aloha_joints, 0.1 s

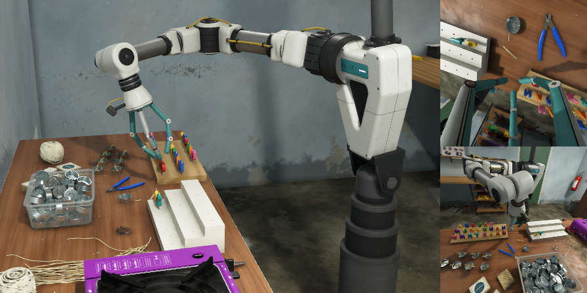R joints 105 59 -104 81 -72 98 -51, 514 -321 113, -32 12 -94, -30 -95 -2, 29, tips 0 -21 200, 18 10 199, -18 10 199. Torso joints 254. Base. Camera 894 1190 647, -33 -89 -31, -94 35 0
[1.831, 1.021, -1.814, 1.418, -1.254, 1.708, -0.886, 0.17, 0.000, -0.021, 0.200, 0.018, 0.010, 0.199, -0.018, 0.010, 0.199, 0.254, 0.000, 0.000, 0.000]

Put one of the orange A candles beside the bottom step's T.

[1.824, 1.151, -1.799, 1.453, -1.221, 1.653, -0.634, 0.17, 0.000, -0.021, 0.200, 0.018, 0.010, 0.199, -0.018, 0.010, 0.199, 0.254, 0.000, 0.000, 0.000]
